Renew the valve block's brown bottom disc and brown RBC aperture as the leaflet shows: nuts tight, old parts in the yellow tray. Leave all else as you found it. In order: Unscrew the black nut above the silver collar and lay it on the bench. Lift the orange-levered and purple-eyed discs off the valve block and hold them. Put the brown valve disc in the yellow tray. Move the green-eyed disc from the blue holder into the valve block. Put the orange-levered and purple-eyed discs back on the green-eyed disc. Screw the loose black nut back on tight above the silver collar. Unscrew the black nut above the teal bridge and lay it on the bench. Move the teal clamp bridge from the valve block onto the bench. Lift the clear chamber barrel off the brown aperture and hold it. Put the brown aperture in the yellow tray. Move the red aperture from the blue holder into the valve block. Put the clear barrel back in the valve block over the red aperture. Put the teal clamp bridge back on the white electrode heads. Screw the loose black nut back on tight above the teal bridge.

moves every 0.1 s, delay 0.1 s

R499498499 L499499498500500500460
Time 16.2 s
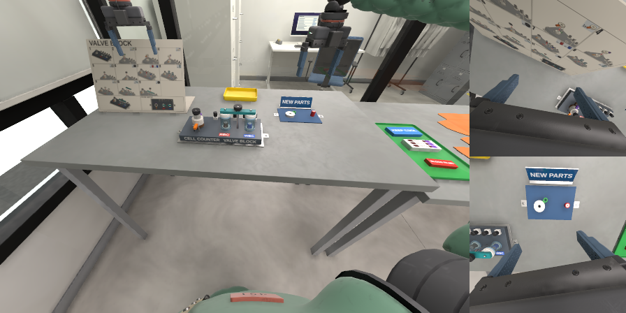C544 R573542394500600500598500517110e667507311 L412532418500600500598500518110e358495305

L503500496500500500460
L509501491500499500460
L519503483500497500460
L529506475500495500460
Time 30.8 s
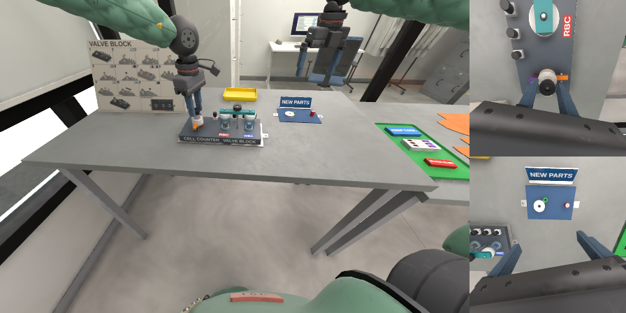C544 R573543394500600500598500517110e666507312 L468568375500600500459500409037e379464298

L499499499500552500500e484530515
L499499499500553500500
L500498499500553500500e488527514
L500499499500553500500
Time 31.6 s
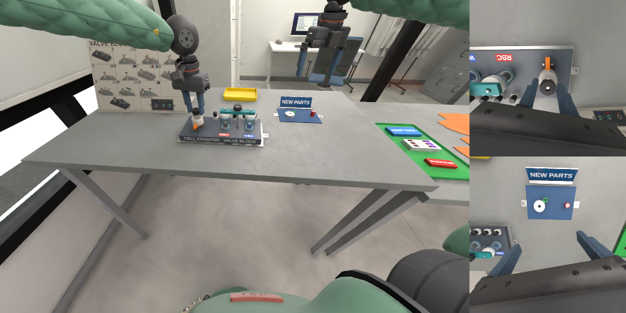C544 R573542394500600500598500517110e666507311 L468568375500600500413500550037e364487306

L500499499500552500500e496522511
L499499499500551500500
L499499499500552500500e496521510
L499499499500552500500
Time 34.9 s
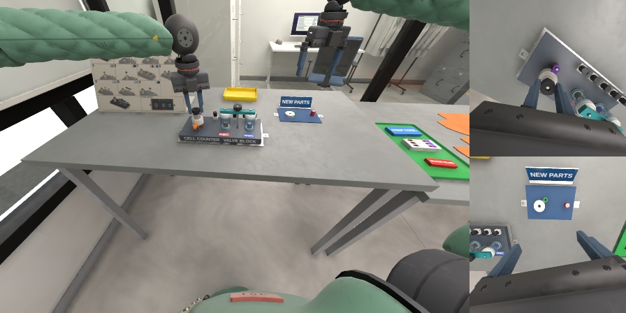C544 R573542394500600500598500517110e666507311 L468568375500600500588500548028e358508312

L499499499500447500500
L499499499500447500500e506487499
L499499499500447500500
L499499499500448500500
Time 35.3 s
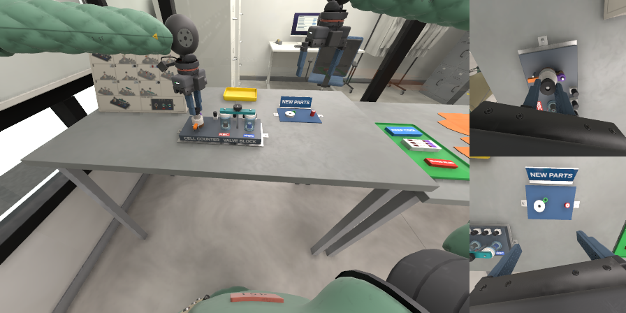C544 R573542394500600500598500517110e666507311 L468568375500600500536500593028e359503311

L499499499500449500500e508485499
L499499499500447500500
L499499499500448500500
L499499499500448500500e511484499
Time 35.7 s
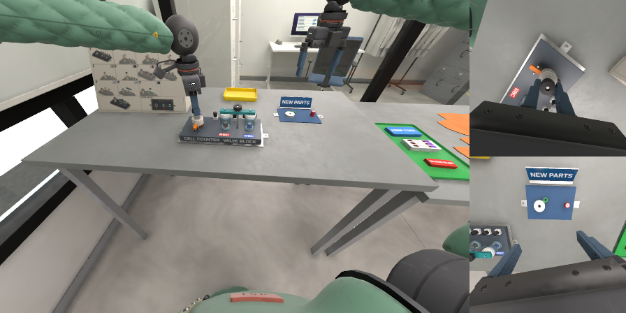C544 R573542394500600500598500517110e666507312 L468568375500600500460500591028e361495309

L499499499500448500500
L499499499500447500500
L499499499500448500500e513483498
L499499499500448500500
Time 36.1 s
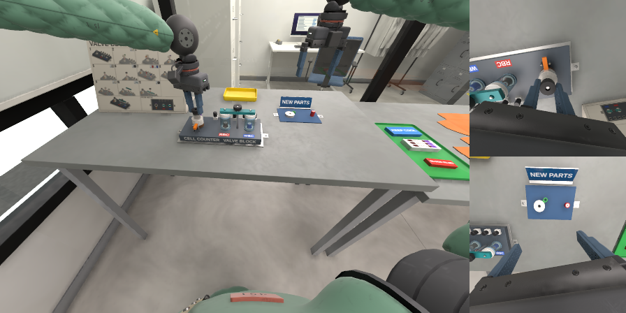C544 R573542394500600500598500517110e666507312 L468568375500600500407500536028e364488306

L499499498500448500500e515481498
L499499498500449500500
L499499498500447500500e518479498
L499499498500448500500
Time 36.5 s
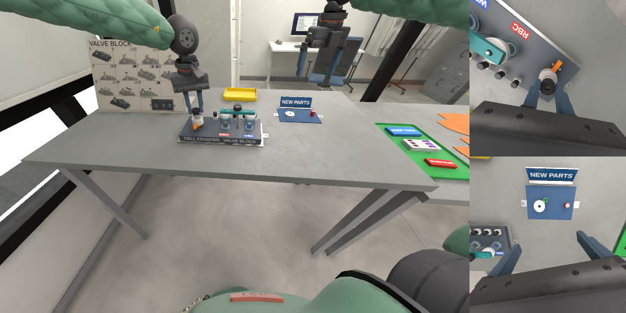C544 R573542394500600500598500517110e666507312 L468568375500600500408500460028e369478303

L499499499500447500500
L499499499500449500500e522479496
L499499499500455500500
L499499499500465500510
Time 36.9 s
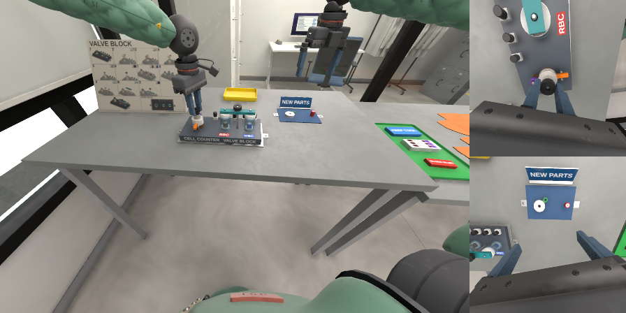C544 R573542394500600500598500517110e666507312 L468568375500600500463500407028e376467299

L499499499500480500509
hold
hold
L499498498500503500500
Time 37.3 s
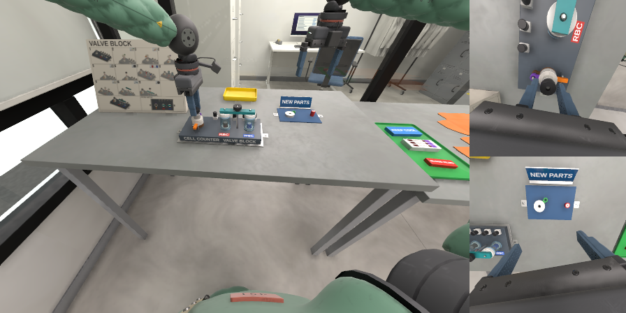C544 R573542394500600500598500517110e666507312 L468568375500600500487500401037e380462297

L500498498500514500500
L500498498500528500500
L499499499500541500500e486524514
L499499499500548499500
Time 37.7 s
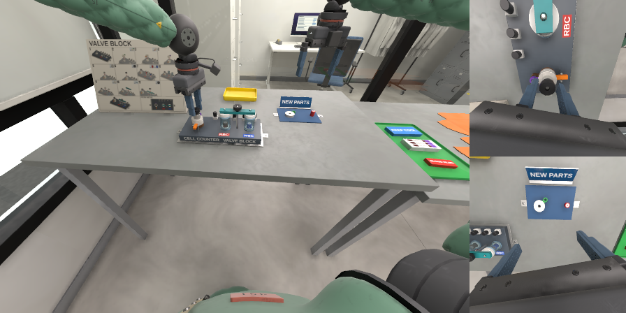C544 R573542394500600500598500517110e666507312 L468567375500600500458500409037e378466298

L499499499500551499500e486528515
L499499499500553500500
L500499499500552500500
L500499499500553500500e490527514
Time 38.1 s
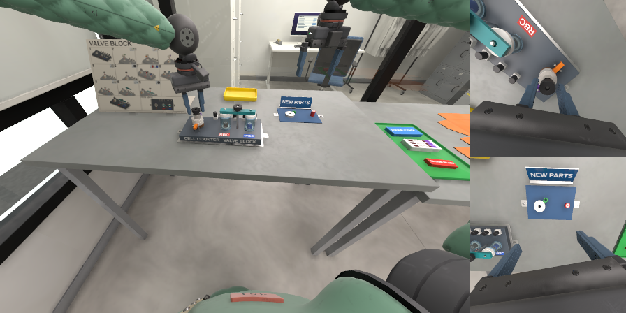C544 R573542394500600500598500517110e666507311 L468568375500600500407500464037e370476302

L499499499501552500500
L499499498500552500500e492524511
L499499498500552500500
L499498499500551500500e494523511
